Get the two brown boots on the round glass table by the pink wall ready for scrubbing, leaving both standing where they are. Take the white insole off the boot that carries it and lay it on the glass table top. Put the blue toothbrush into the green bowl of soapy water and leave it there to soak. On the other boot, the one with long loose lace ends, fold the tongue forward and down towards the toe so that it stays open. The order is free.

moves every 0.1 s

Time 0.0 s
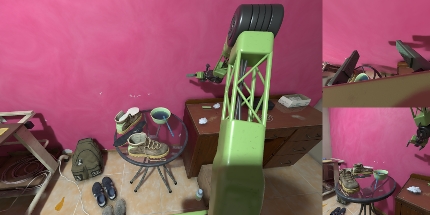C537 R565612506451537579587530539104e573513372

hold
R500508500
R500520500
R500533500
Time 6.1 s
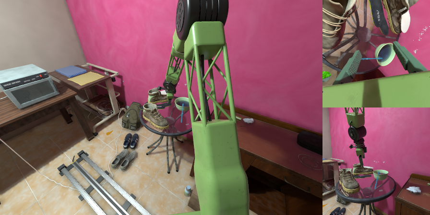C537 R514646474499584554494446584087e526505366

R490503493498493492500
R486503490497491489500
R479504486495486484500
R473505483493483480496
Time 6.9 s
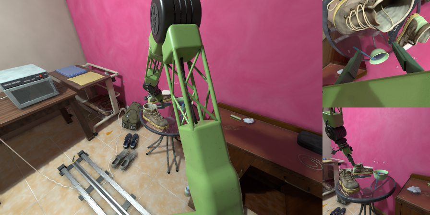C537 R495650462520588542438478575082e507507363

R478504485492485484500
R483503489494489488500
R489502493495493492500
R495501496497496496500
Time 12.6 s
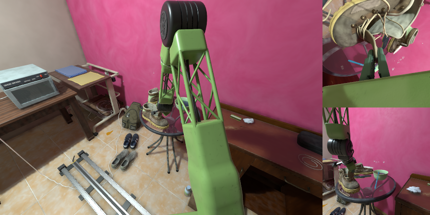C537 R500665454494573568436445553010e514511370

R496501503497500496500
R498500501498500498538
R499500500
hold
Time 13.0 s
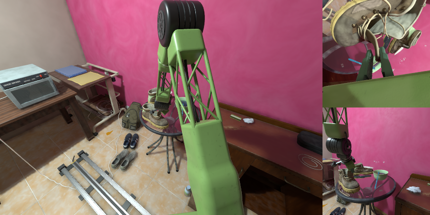C537 R499665455498576565433451556025e512511369

hold
hold
hold
hold
hold
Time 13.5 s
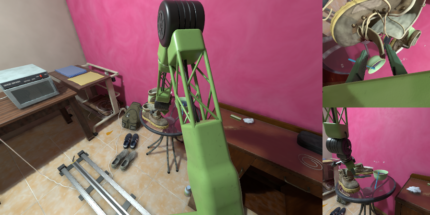C537 R499665455498576565433451556048e512511369

R501491493
R503482487500499500500
R512480488501496498500
R522489495501492497497
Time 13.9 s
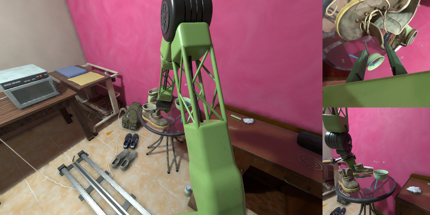C537 R501659451497576565431451554048e515506364

R530501505502489496500
R535510512502487496500
R537516516502486497500
R538516516502485498500
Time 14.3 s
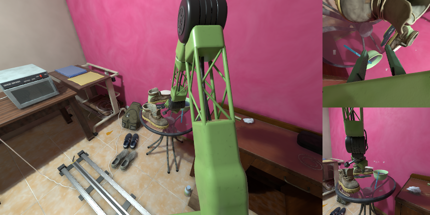C537 R517663456487574566419454536045e528508369

R537517516502485499500
R537516517502485499500
R537516516502484499497
R537516516502483499500
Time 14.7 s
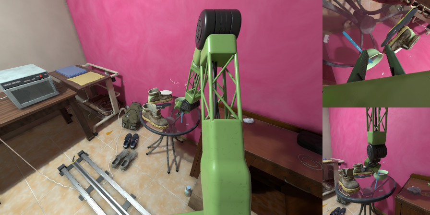C537 R534670463473572564412455514042e546516379

R537516515501483499496
R535515514501484499500
R532514513501485499500
R524511509501488499500
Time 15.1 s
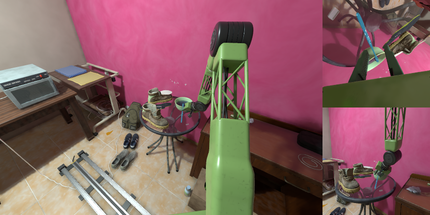C537 R548676469460572557410456493040e564524386

R516507506501492499500
R507503503
R502502501
hold
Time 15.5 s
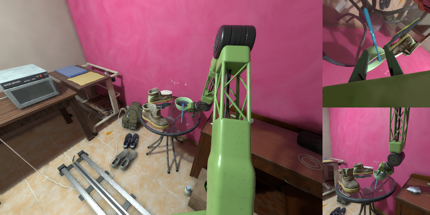C537 R551678470458572555411457488040e569527388

hold
R495508506
R491516512500500500497
R490521514
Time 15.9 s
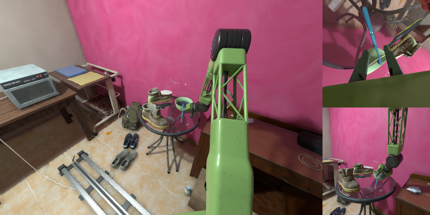C537 R549682473458572555411457488037e567530390

R490519512500500500493
R491517512
R492516511500500500496
R493514509
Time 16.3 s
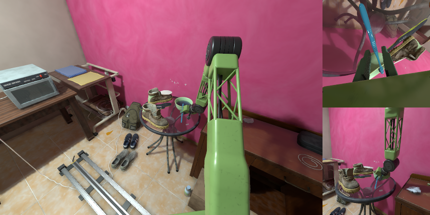C537 R545690478458572555411457488028e565538397

R493512508
R496508505
hold
hold
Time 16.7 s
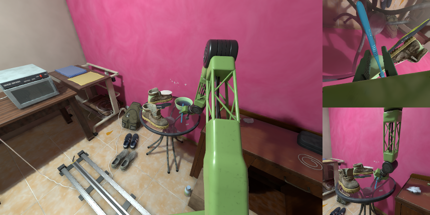C537 R544693480458572555411457488028e564541400

R500499500500500500472
hold
hold
hold
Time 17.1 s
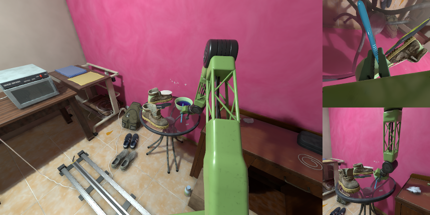C537 R544692480458572555411457488011e564541399

hold
hold
R500499500
R500491499
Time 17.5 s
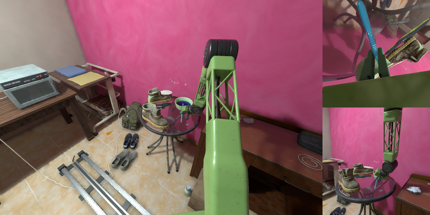C537 R544692480458572555411457488010e564541399

R500481498
R500473497
R500471498
R500474499
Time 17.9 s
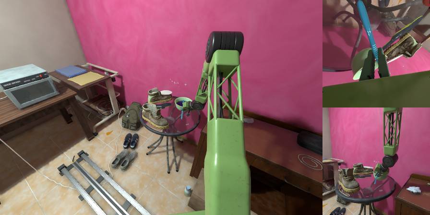C537 R544680479458572555411457488010e563533393

R500481499
R500491500
R500497500
hold
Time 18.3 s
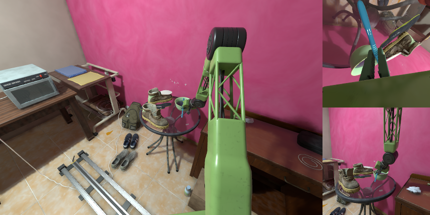C537 R544677479458572555411457488010e562529390

hold
R501500503502497496500
R502499506504494492500
R504498509505490487500
R506498512507487482500
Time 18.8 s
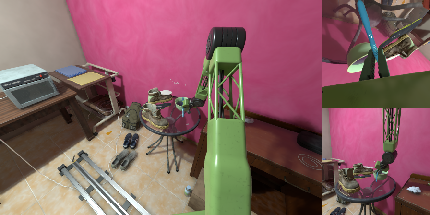C537 R545676481461574555408468478010e561529390

R507498514508484479500
R507498515507483478500
R507497515507482477500
R507497515507482477500
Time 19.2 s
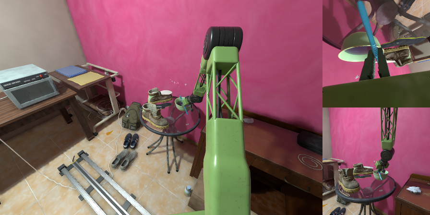C537 R548676487470578555410497456010e558528390

R508496516506482477500
R508496516505482477500
R507497516505482477500
R507497516504482477500
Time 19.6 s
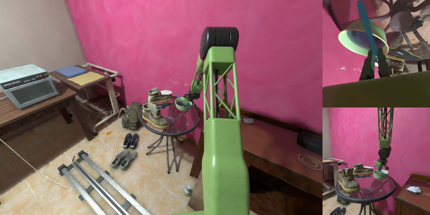C537 R551674494485582555435534432010e555529391

R508496516503482477500
R508495516503482477500
R508496517502482477500
R508496516502483477500
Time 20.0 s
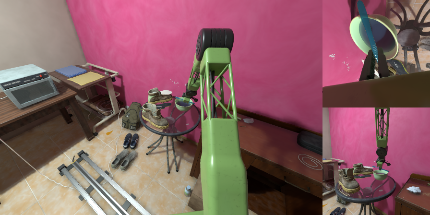C537 R555673501498583556472553420010e551530393

R507496514501485479500
R506496513500487482500
R506496513499487483500
R507495514499485480500
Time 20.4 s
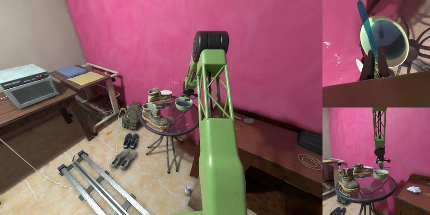C537 R558671507510582557506557418010e548532394

R507495516498484477500
R507495518497483476500
R508495517497483476500
R509496517496484476500
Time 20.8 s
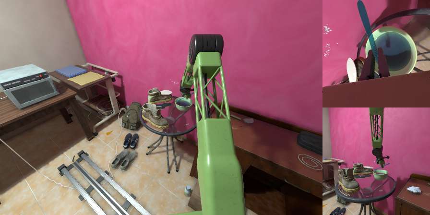C537 R561669514523578558545544422010e545536397

R508498516496485476500
R507502514496487479500
R505508512496489482500
R504520509497493488500
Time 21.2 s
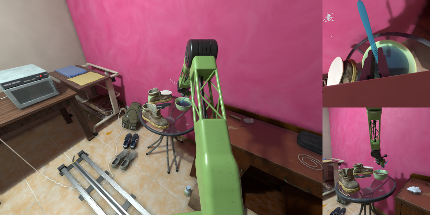C537 R564669519534573558568523431010e542542402

R502529505499496493500
R501528502
R500521500
R500517499
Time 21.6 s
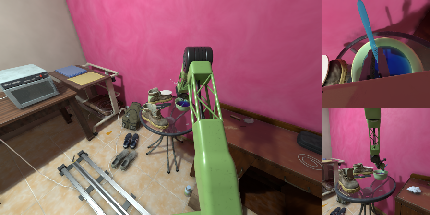C537 R565681521538571559574515434010e541550407

R500515500500500500518
R500508500
hold
hold
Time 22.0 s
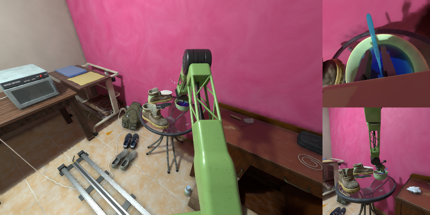C537 R565685521538571559574515434029e541552409

hold
hold
hold
hold
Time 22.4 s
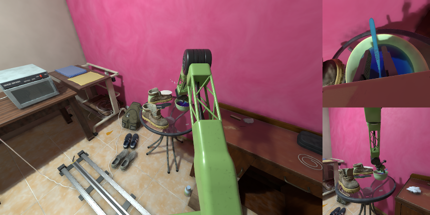C537 R565685521538571559574515434028e541552409

R496490493
R491480486499500500504
R487471480499499500500
R484470478498497500521
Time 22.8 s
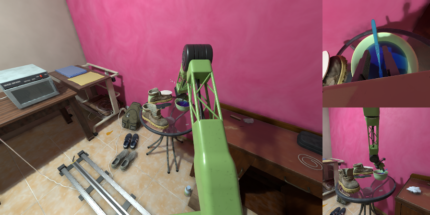C537 R562678516538572559574515435032e539545404

R481471475496494499500
R479474474495492499533
R478477474494491499500
R477476474494491499530
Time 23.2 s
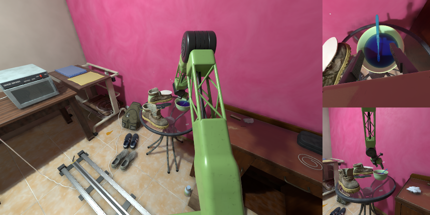C537 R553666505532575558581509442073e536531393

R477477475495490499500
R478478475495490500524
R482482479496492500500
R486487485497494500500
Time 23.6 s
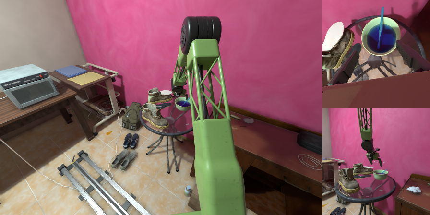C537 R543656495525578557589505454104e533520383

R493494492498496500500
hold
R500501500500500500500
hold
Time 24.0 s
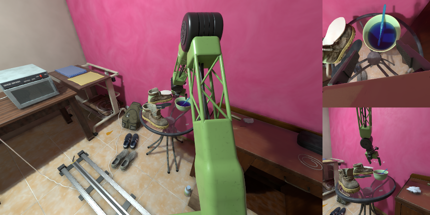C537 R541655493523579557590504457104e533518381

hold
hold
B502502499
B505506497
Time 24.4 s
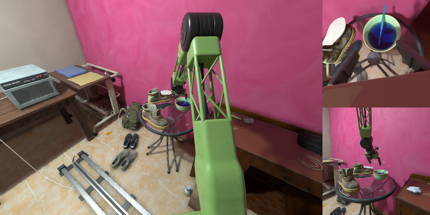C537 R541655493523579557590504457104e533518380

B508510494
B512514492
B515517489
B518521487
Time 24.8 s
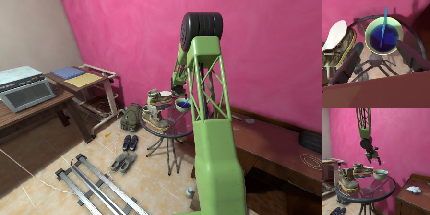C537 R541655493523579557590504457104e533518380

B520526485
B523530484
B526533482
B528537479
